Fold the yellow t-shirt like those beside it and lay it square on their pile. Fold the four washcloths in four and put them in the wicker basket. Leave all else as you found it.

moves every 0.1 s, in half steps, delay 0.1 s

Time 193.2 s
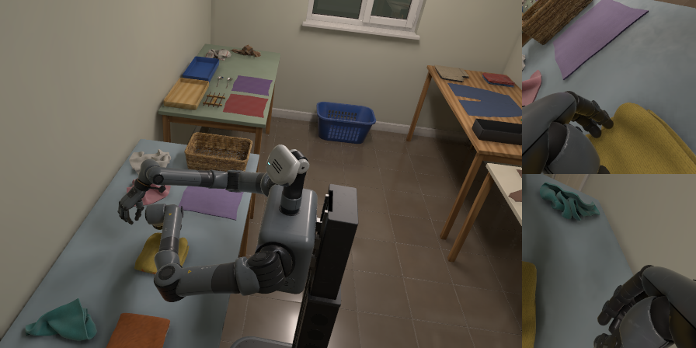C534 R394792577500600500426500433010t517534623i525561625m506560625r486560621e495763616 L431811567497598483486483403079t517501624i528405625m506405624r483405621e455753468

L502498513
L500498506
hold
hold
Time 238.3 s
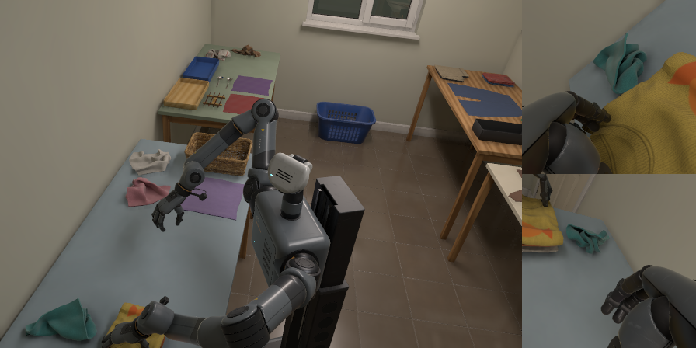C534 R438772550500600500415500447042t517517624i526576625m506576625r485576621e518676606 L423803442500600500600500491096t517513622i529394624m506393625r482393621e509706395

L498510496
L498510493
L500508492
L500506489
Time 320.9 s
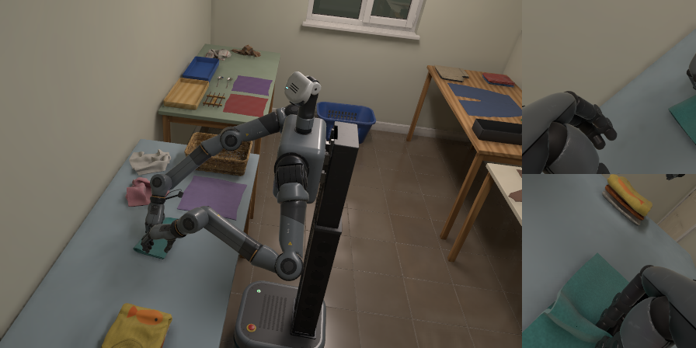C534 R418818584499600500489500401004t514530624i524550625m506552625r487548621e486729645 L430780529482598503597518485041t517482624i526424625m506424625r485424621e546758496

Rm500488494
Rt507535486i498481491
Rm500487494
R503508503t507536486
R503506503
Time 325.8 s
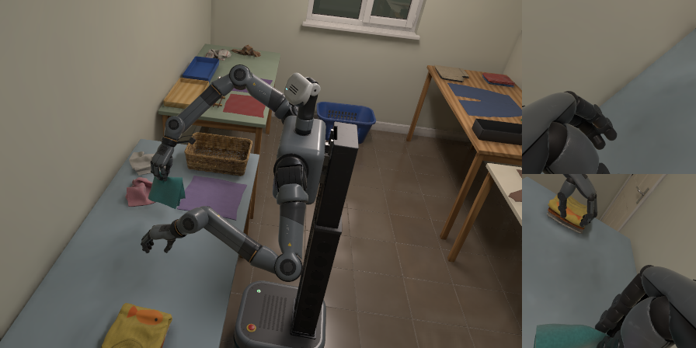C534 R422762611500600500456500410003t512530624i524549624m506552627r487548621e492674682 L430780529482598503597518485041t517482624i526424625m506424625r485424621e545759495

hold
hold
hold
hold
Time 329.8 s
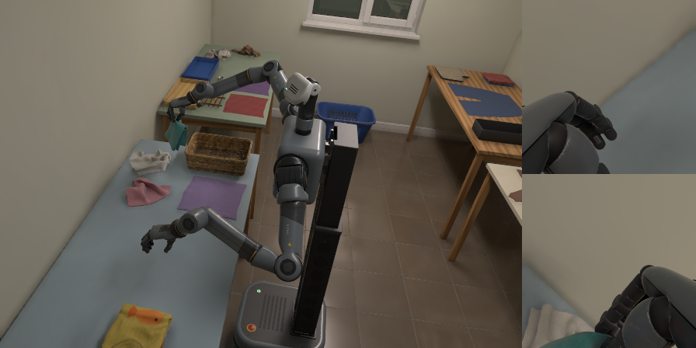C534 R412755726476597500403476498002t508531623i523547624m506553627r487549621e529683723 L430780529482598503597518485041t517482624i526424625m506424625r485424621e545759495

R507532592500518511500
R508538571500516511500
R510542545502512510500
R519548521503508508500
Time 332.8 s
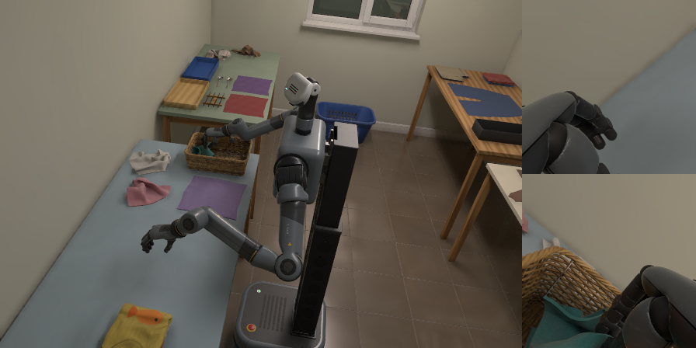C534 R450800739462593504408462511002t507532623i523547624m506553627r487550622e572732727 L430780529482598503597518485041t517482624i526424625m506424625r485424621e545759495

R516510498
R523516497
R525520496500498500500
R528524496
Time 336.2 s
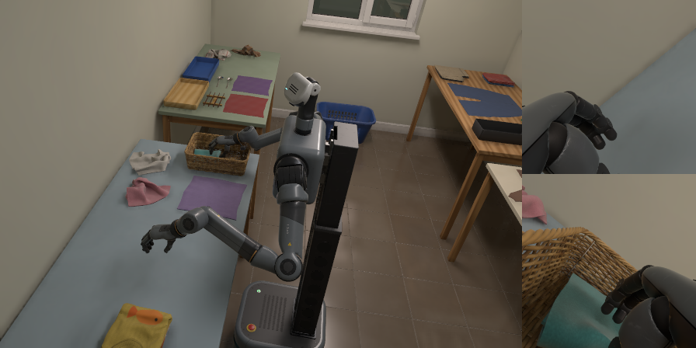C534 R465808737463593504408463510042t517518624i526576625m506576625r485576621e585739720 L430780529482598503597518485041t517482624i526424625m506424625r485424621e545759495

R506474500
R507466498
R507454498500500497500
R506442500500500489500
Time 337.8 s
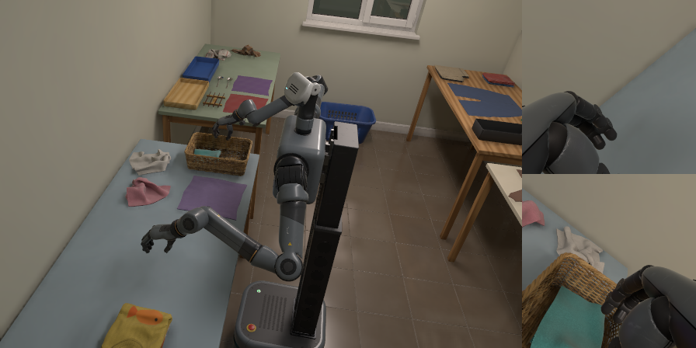C534 R472778735491600502403490520042t517518624i526576625m506576625r485576621e582696727 L430780529482598503597518485041t517482624i526424625m506424625r485424621e545759495

R507480490497506486500
R503490494
R503498500
hold
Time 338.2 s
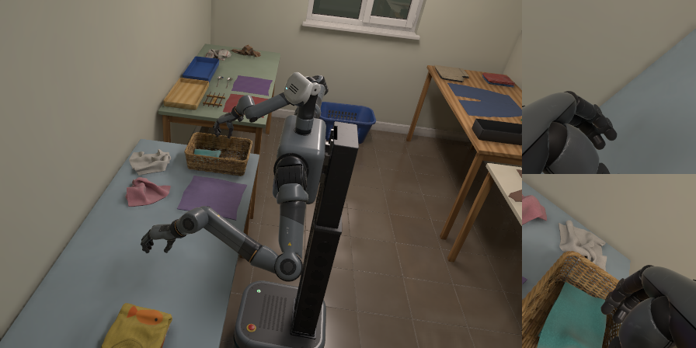C534 R473775734497600501403497523042t517518624i526576625m506576625r485576621e583696727 L430780529482598503597518485041t517482624i526424625m506424625r485424621e545759495

hold
R498500493 L502500510499500499500
R500500483 L504500528
R499500475e503512500 L507500545500502497500
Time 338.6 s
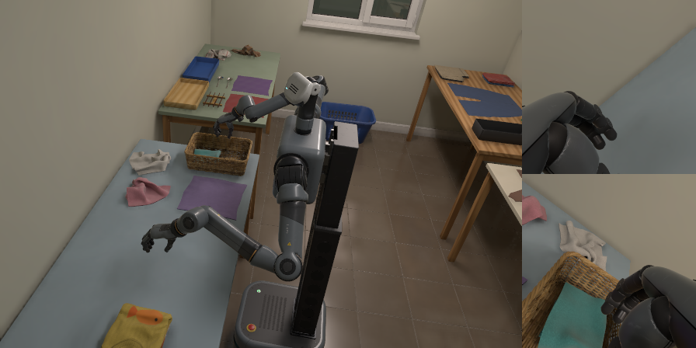C534 R473775732497600501403496523042t517518624i526576625m506576625r485576621e583696727 L431780531483598502597518485041t517482624i526424625m506424625r485424621e545760496

R501500470500498497500e504522501 L509500555
R500500465e504526501 L510500562500502497500
R499500460e501524501 L512502569498504496500
R500502456499498499500e501526501 L515504575498504496500
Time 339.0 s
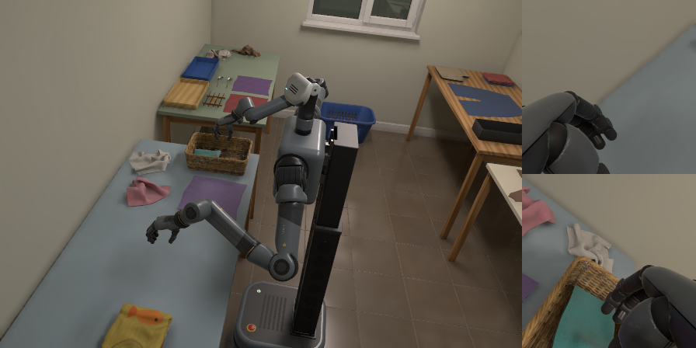C534 R473775724498600501402498522042t517518624i526576625m506576625r485576621e584701727 L433780545485599502597515483041t517482624i526424625m506424625r485424621e540763498

R500500456e501526501 L516504579500504497500
R500502456499498499500e499526501 L518506586501504496500
R499502455500498497500e493516504 L519506590500504494500
R499504455500498497500e487504505 L519508590500504494500
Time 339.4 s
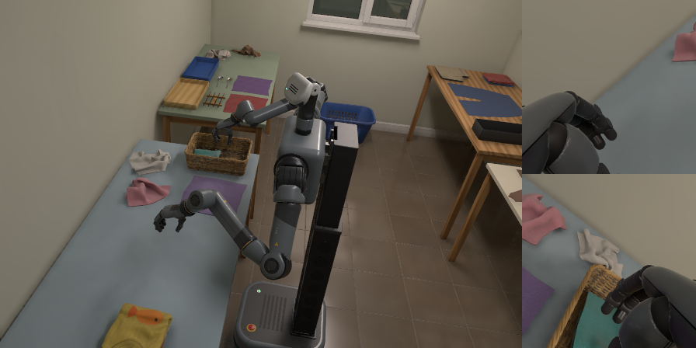C534 R473776715499600500402499520042t517518624i526576625m506576625r485576621e584706727 L437781563488599502597512481041t517482624i526424625m506424625r485424621e533767504

R497504453499498499500e486492506 L520510593500504494500
R497506453 L522512596
R499508455500498500500 L528514598498502496500
R497514456500496500500 L532520600
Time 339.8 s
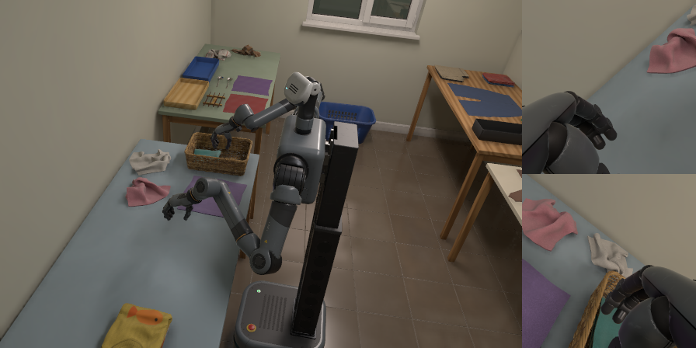C534 R473777704500600500402500519042t517518624i526576625m506576625r485576621e580704728 L442784583491600501597509479041t517482624i526424625m506424625r485424621e526771514

R496520458500496500500 L532522600500500494500
R497524459 L534526598
R498528462499496501500 L535530594501500496500
R499532466 L535532588500502497500
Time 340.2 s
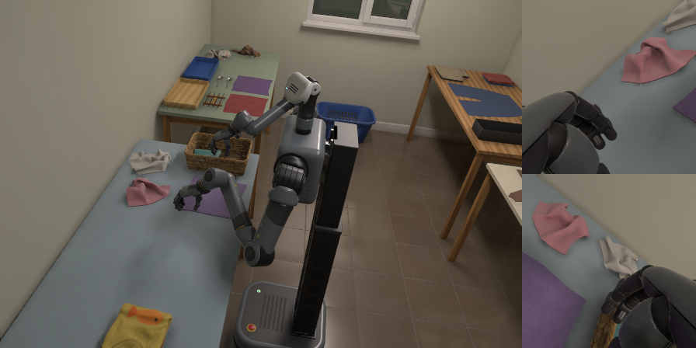C534 R472782696500600500401500516042t517518624i526576625m506576625r485576621e572700730 L449790604494600501598506479041t517482624i526424625m506424625r485424621e522776527

R501532473500498500500e470504505 L532534583500502497500
R499534477e487540507 L530536576500500494500
R499540480500498500500 L529536569500498494500
R501550484 L524538562500496497500
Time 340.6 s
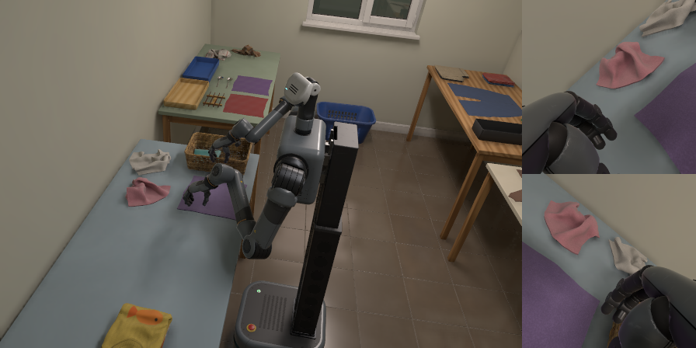C534 R472790690500600500401500515042t517518624i526576625m506576625r485576621e568708731 L456797621497600500598503479041t517482624i526424625m506424625r485424621e520778539

R504560487 L523542555500494497500e495502534
R504566487 L521544548500494497500e481496520
R501568490 L518544539500496497500e476494513
R500564492 L514542532500496497500e475492509
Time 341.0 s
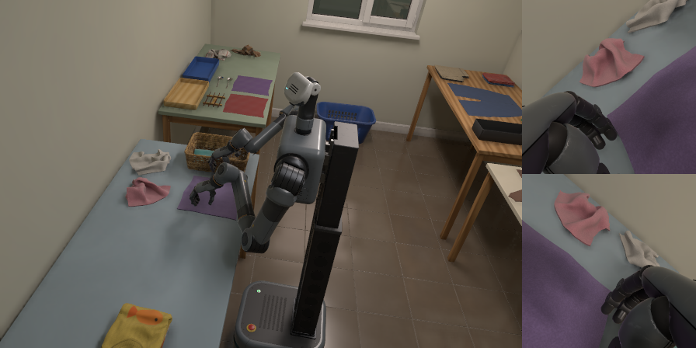C534 R472804688500600500401500515042t517518624i526576625m506576625r485576621e569725729 L461807631499600499599501483041t517482624i526424625m506424625r485424621e517778544

R501556493 L513536527500496497500e480494509
R503538497 L509526517501496499500e492498509
R503516500 L504510507
L501500501
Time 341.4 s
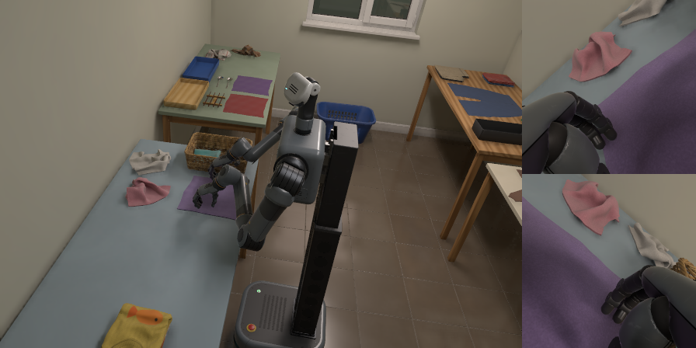C534 R472812687500600500401500514042t517518624i526576625m506576625r485576621e570732727 L462812635500600500599500486041t517482624i526424625m506424625r485424621e515777546

hold
hold
R499506499 L500506500
R497514500 L501514501
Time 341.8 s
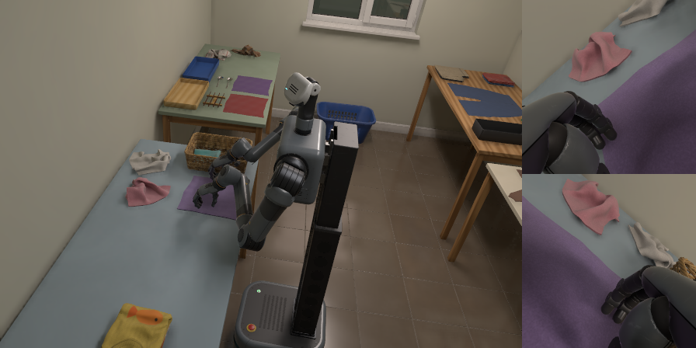C534 R472812687500600500401500514042t517518624i526576625m506576625r485576621e570733727 L463813635500600500599500486041t517482624i526424625m506424625r485424621e515777546

R497520500 L501522501500502500500
R497522500 L501522501
R496522499 L501522501
R496522499 L503522503
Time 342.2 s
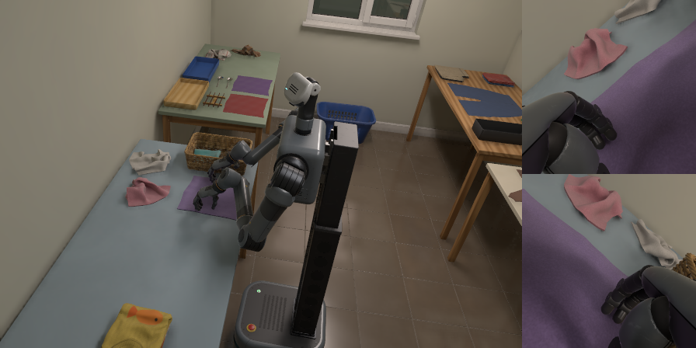C534 R472817687500600500401500514042t517518624i526576625m506576625r485576621e570737725 L463817636500600500599500485041t517482624i526424625m506424625r485424621e515778546

R497516500 L503518500
R499510501 L503512500
R500510500499500499500
R500508500m500501500 L500510500
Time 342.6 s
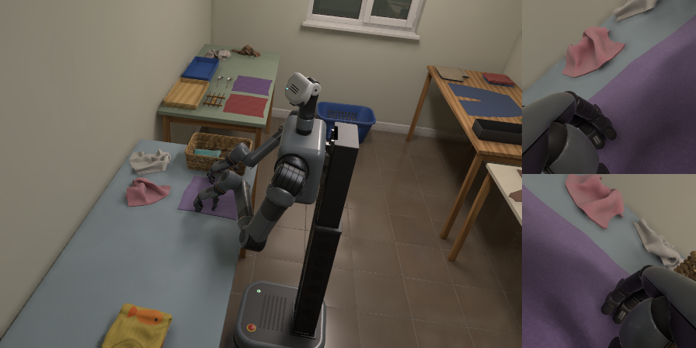C534 R471818686499600500401499514041t516517624i526575625m506575625r485576621e569738725 L463819636499600500599501485041t517481624i526424625m506424624r485424621e516778546

L500508500i500501500
R501506501
Lt501501500
Ri500501500 Lm500500501
Rm500502500
Lt501501500i500501500
Rt501502499m500501500r500499500 Lm500501501
Rt501506499i500496500m500496500r500495500 L500508500t500496500i500505500m500505500r500505500
Rt500505500
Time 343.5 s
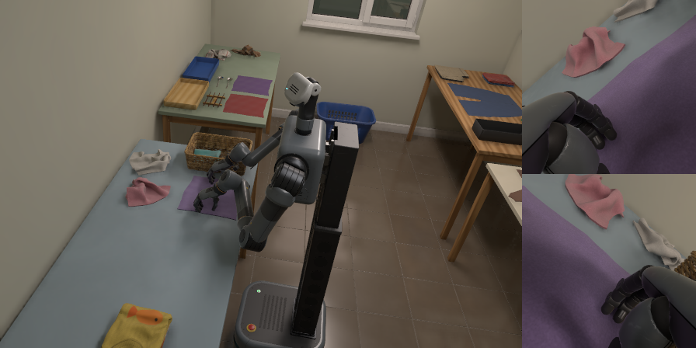C534 R471818686500600500401500514041t517518623i526575625m506576624r485575621e569738725 L463819636499600500599501485041t517482623i526424625m506424625r485424621e516778546

Ri500495500m500496500r500495500 L500506500t500495500i500505500m500505500r500505500
Rt500503500i500496500m500496500r500495500 Lt500496500i500505500m500505500r500505500
Rt500504500i500496500m500496500r500495500 Lt500496500i500505500m500505500r500505500
Ri500495500m500496500r500495500 Lt500496500i500505500m500505500r500505500
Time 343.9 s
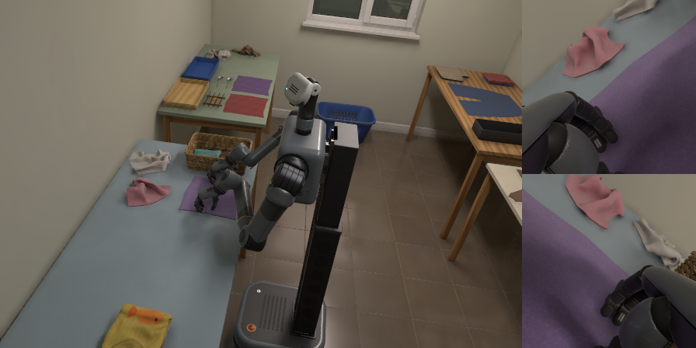C534 R471818686500600499401500514032t517522623i526571625m506571624r486568621e569738725 L463819636500600500599500485031t517478624i526430625m506431624r485431621e516778546

Rt500504500m500496500r500495500 Lt500495500i500505500m500504500r500505500
Rt500504500i500495500m500496500r500494500 Lt500495500i500505500m500504500r500505500
Rt500504500i500495500m500496500r500494500 Lt500495500i499505500m500504500r500505500
Rt500504500i500495500m500496500r501494500 Lt500495500i499506500m500504501r500505500
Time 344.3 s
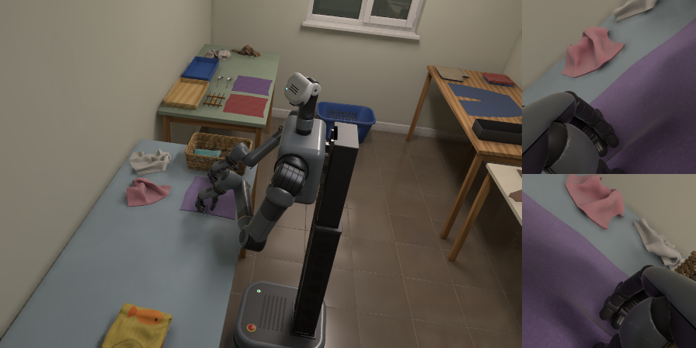C534 R471818686500600499401500514023t516526624i525566625m506566624r486561621e569738725 L463819636500600500599500485021t517474624i525436625m506436624r486437621e516778546

Rt500505500i500495500m500496501r501494500 Lt500495500i499506500m500504501r500505500
Rt500505500i500495500m500496501r501494500 L499508499t500494500i499506500m500505500r500505500
Rt500505500i500495500m500495500r501494500 Lt500494500i499506500m500505500r500505500
Rt500505500i499495500m500495500r501494500 L500506497t500494500i499507500m500505500r500505500
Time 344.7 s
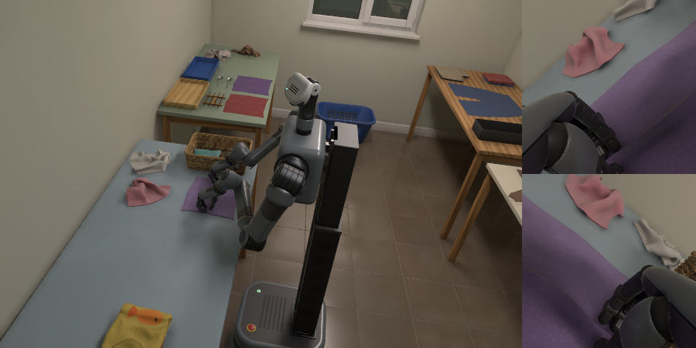C534 R471818686500600499401500514013t516531624i525560625m506561625r487554621e569738725 L463819636500600500599500485009t516468624i524442625m506442624r487444621e516778546

Rt500505500i499495500m500495500r500495499 Lt500493499i499507499m500505500r500505500
Rt501506500i499494500m500495500 Lt500493499i499508498m500505500r500505500
Rt501507500i499494500m500495500 L499508499t500497499m500506500r500505500
Rt501508499i499493499m500494499r500499500 Li500503499m500506499
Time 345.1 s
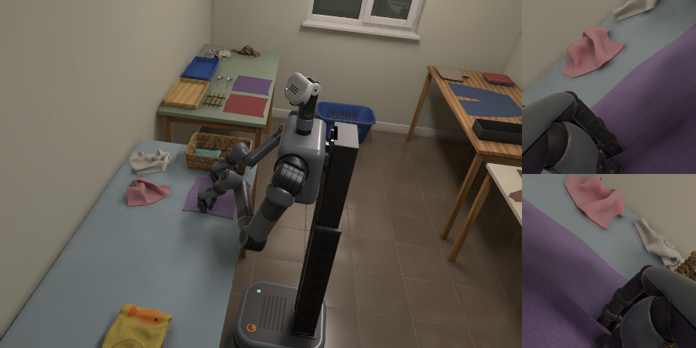C534 R471818686500600499401500514004t516534624i524555626m506555625r487548621e569738725 L463819636500600500599500485003t516466625i524447626m506446625r487450621e516778546

Rt501504499i499493498m500494499 Lt501488497i499507498m500503498
Ri500496499m500493500 L501508499t503476492i499513495m500505497
Rt502518495i499490497m500496498 Lt504466486i498519492m500508495
R503506503t503529489i499484493m500494495 Lt505465485i498520491
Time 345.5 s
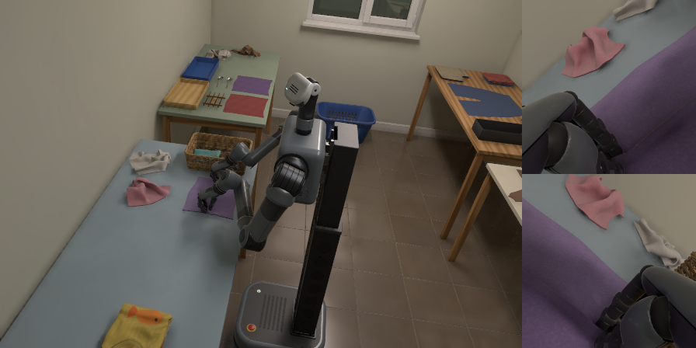C534 R471818686500600499401500514002t516533625i524552626m506551626r487548621e569738725 L463819636500600500599500485001t516466624i524448625m506448625r487452621e516778546

Rt505538484i498480491m500491494 L499506499
Rt505536484 Lm500509495
Rm500490495
R500508503 Li498520491
L499508499
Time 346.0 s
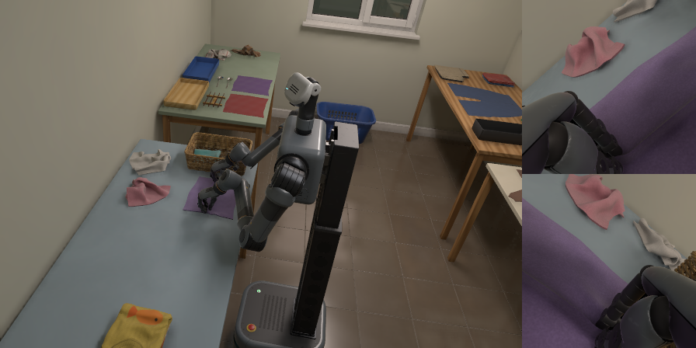C534 R471818686500600499401500514000t516536625i524552625m506553625r487548621e569738725 L463819636500600500599500485000t516465624i524448625m506448625r487452621e516778546

hold
R500506503
L497506497
hold
hold
L499508499
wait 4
L499506499
R500508503
hold
hold
R501494501 L499496499
